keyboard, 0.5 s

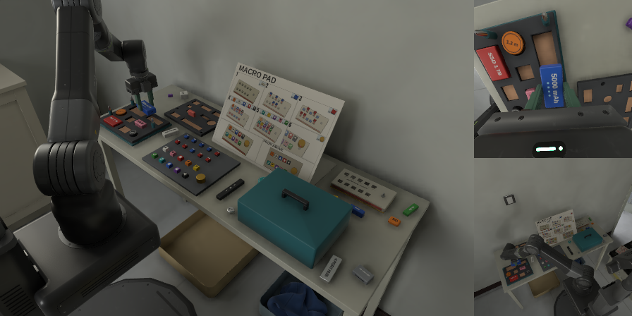R -372 692 1216, 0 100 0, 75 0 66, 39. Base. Camera 759, -1 62 78, 100 1 0

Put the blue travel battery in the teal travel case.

> a39 f8 w33 q6 x10
